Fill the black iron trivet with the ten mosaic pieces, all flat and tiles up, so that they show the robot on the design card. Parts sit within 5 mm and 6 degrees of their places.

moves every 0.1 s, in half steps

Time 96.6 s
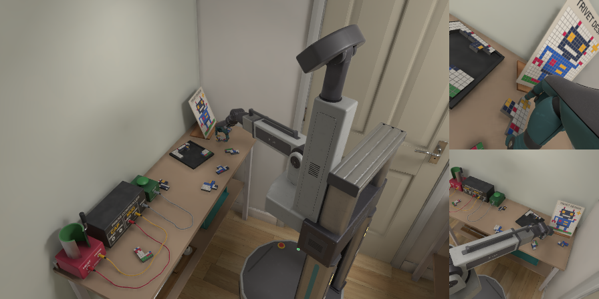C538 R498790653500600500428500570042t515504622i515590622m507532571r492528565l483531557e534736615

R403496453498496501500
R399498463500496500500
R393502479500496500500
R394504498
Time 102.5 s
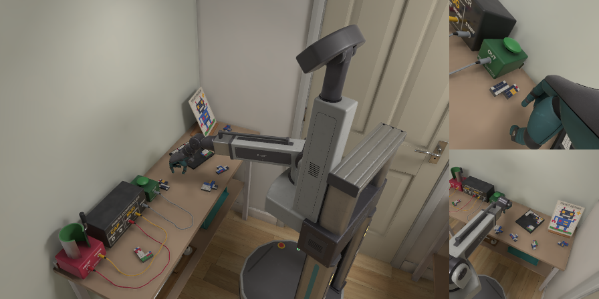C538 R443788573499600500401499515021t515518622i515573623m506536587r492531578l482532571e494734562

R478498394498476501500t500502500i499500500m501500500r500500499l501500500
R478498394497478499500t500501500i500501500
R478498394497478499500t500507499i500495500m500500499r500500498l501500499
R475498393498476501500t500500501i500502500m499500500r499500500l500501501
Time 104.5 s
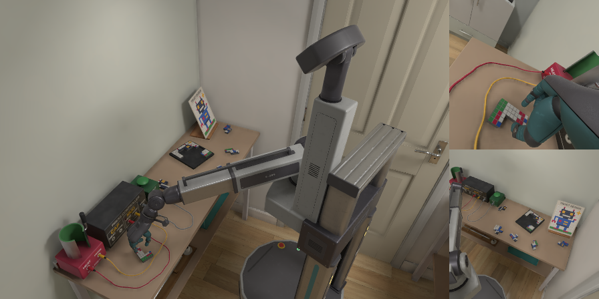C538 R415794461500600500422500437016t515523622i515573623m506536587r492531578l482533570e458739487

R492520477
R498506496500498500500
R500498504
hold
hold
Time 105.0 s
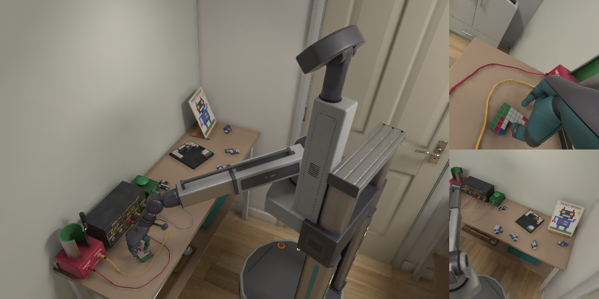C538 R414796457500600500424500435016t515523622i515573623m506536587r492531578l482533570e457742484

hold
hold
R500498504
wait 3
R497506503
R495514504
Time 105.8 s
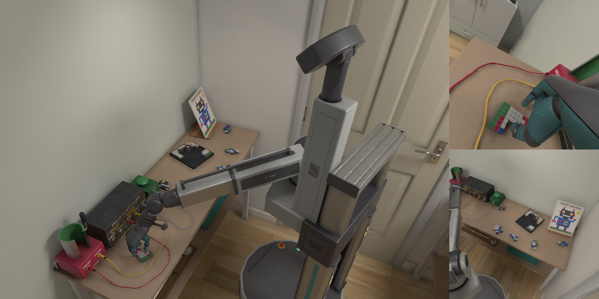C538 R413797458500600500424500435016t515523622i515573623m506536587r492531578l482533570e456742484

R497518503498498501500
R499520503
R501516502
R501510502
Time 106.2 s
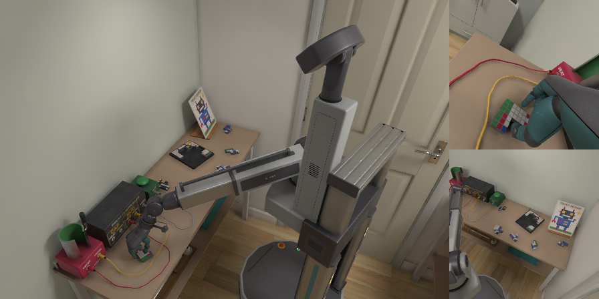C538 R413801458500600500424500435016t515523622i515573623m506536587r492531578l482533570e456746485

R501504502
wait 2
Rt500503500
R499500503t500506500i500497500
Rt500509500i500494500
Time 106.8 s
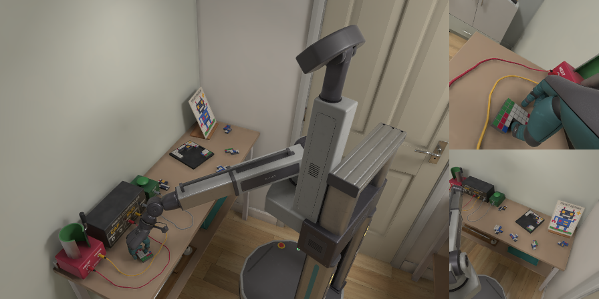C538 R413802458500600500424500435014t515525622i515572623m506536587r492531578l482533570e456746485

Rt499510500i500491500
Rt500505500i501491499
Rt500501499i499500500
Rt501508497i501493499m500499498r500500498l501499499
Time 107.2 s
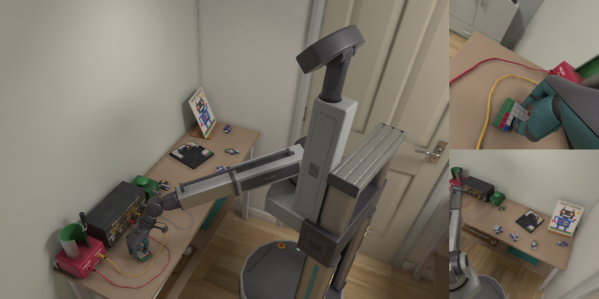C538 R413802458500600500424500435007t515530623i515567623m506536587r492531578l482533570e456746485

Rt502517493i502486497m500498496r500499496l501499497
Rt502521492i503479495m500498496l502499496
R501486502t502519492m500498496r500499496l502499496
R501470506t502520492i503479494m500498496r500499496l502499496
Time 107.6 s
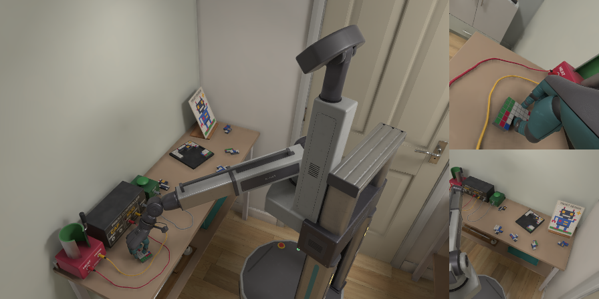C538 R413801458500600500424500435003t515532621i515567623m506534583r492530575l483531566e456746485

R506452519m500498496r500499496l501499496
R511440536m500499496r500499496l501499496
R519444559499498498500m500499496r500499496l501499496
R525456578m500499496r500499496
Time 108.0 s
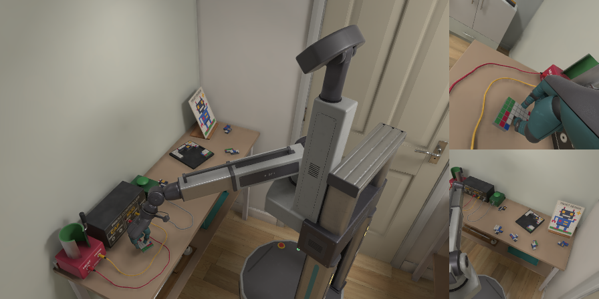C538 R416790465500600500425500434002t515532621i515566623m506533578r492529571l484530561e459736491

R530470594500498500500m500499496r500499496l500500498
R531482602500498500500m500499496r500499496
R531488607500496500500
R530492605m500500497r500500496l500501499
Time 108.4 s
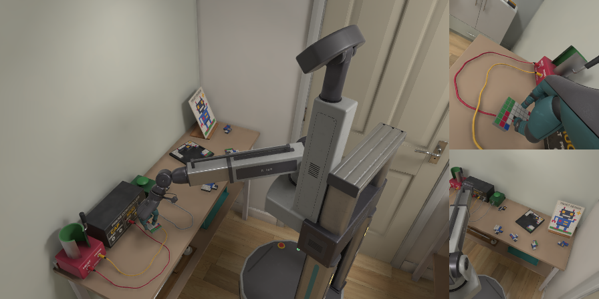C538 R422785485499600499426499433002t515532621i515566623m507532574r492528567l483530558e465732509

R530494605501498497500
R530494605501496497500
R529494607m500501498r500500497l500501500
R530496605
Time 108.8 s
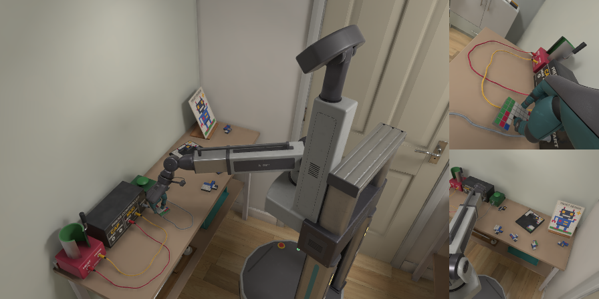C538 R429784507500600499428500431002t515532621i515566623m507532572r492528565l483531557e471731528

R530496605502498499500
R529496607502496499500
R528498605
R528502605500498500500
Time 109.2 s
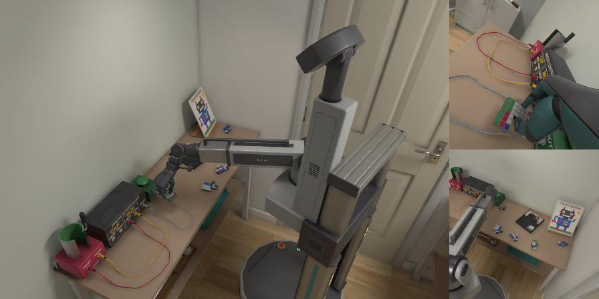C538 R436783530500600500429500430002t515532621i515566623m507533571r492528564l483531557e477730547

R528504605500496500500
R527506608
R526506606501498497500
R526508606501496497500
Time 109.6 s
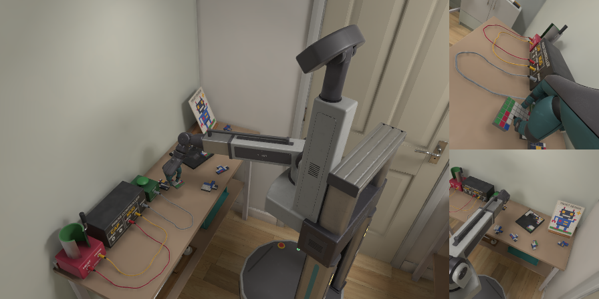C538 R442785552500600499430499428002t515532621i515566623m507533571r492528564l483531557e481732566

R526510606
R526512606502498499500
R526514606502498499500
R526514604500496500500
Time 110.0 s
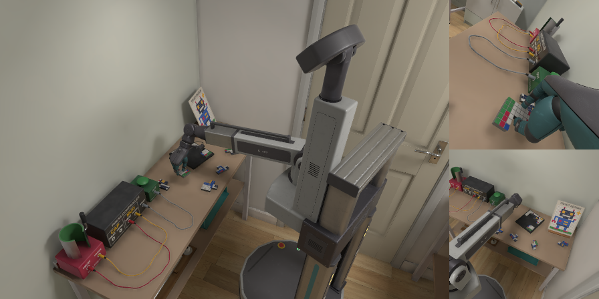C538 R447787574500600500432500427002t515532621i515566623m507533571r492528564l483531557e485734585

R526512606
R526512604502498499500
R524514601502498499500
R523516594
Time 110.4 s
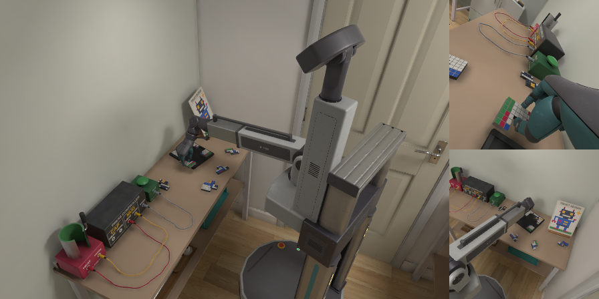C538 R453790596500600499433499425002t515532621i515566623m507533571r492528564l483531557e488736604

R517518575502498499500
R511520552
R507512525
hold
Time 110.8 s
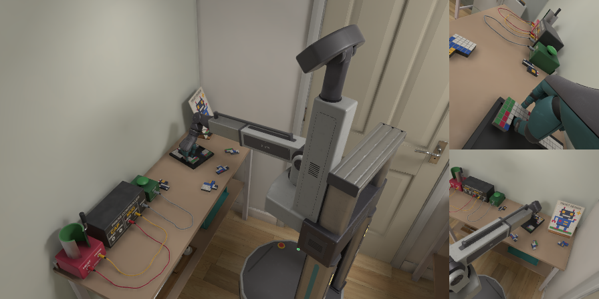C538 R456794608500600500434500425002t515532621i515566623m507533571r492528564l483531557e489739615

R500500500
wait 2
R501500502
hold
R502500499
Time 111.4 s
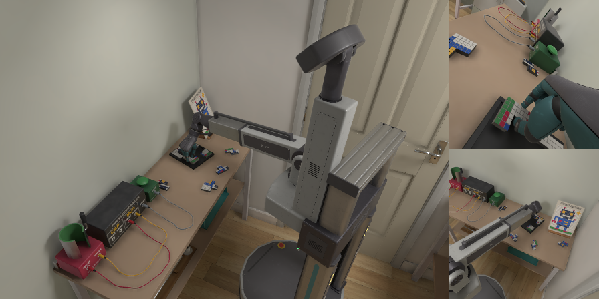C538 R456794608500600500434500425002t515532621i515566623m507533571r492528564l483531557e489739614

hold
hold
hold
R503508507495502498500
R505514511491504495500
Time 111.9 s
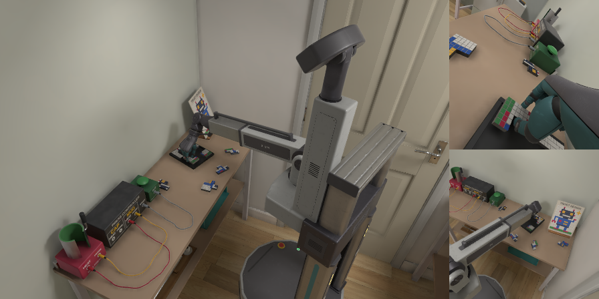C538 R456794608501600499434500425002t515532621i515566623m507533571r492528564l483531557e489740615

R503516507492504497500
R501514502
R501512502500500500500
R501510502
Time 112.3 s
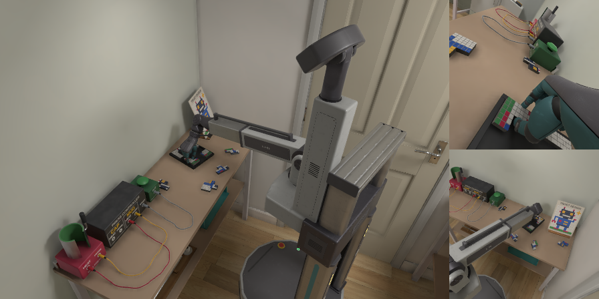C538 R457797608502600495432498426002t515532621i515566623m507533571r492528564l483531557e489744617

R499508498
R500504496
hold
hold
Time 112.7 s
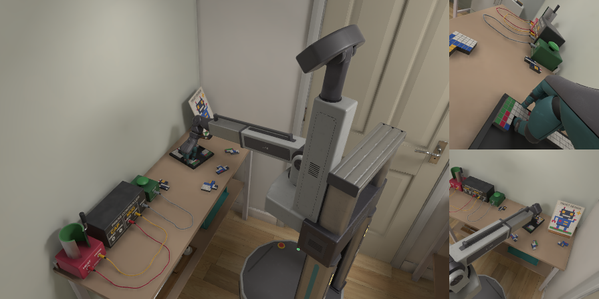C538 R457799608502600496432498426002t515532621i515566623m507533571r492528564l483531557e489744616

hold
Rt501510497i502489498r500500499
Rt499500500i500499500r500501500
Rt500499500i500501500r499500500
Rr500499500
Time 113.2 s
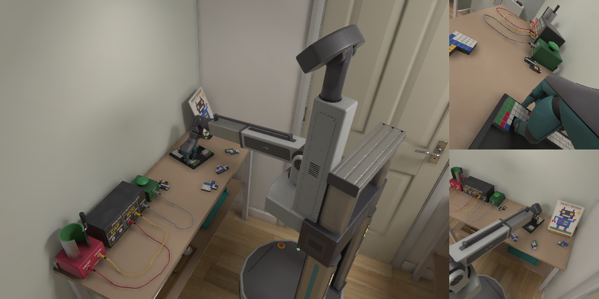C538 R457799608502600496432498426005t515531622i515568623m507533571r492529564l483531557e489744616

Rt500500499i500501500r500500499
Rt500499500r500500499
Rt501496500i500504500
hold
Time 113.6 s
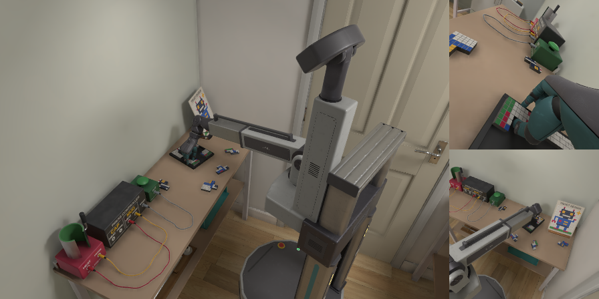C538 R457799608502600496432498426006t515530622i515569623m507533571r492528564l483531557e489744616

Rt500496500m500500503r500500503l500500502
Rt500496500i500502500m500500506r500499505l500500504
R501492502t500496500m500502511r499502509l500500509
R501476502t500497500i500499500m500502507r499501506l500500506
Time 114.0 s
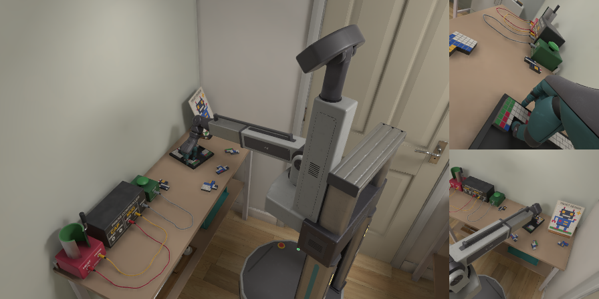C538 R457798608502600496432498426014t515524622i515573623m507533576r492528569l483531561e489744616

R501464502i500499500m500501504r499501504l500501508
R500458500m500501503r500501503l500501506
R500468500r500501503
Rm500501503r500501502
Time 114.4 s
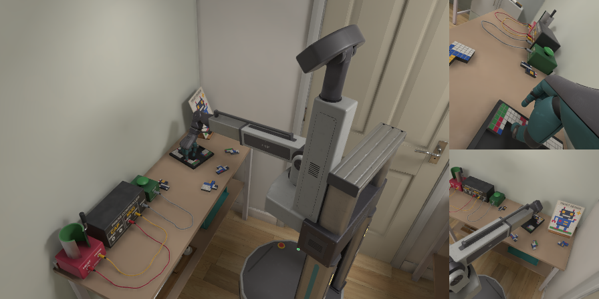C538 R457791608502600496432499426016t515523622i515572623m507534582r492530576l482532568e490737616

R499496503m499501503r500501502l500501502
Rm499501503l500501502
Rm500501503
R506500493500498500500t500495500i500505500m500501503l500500501
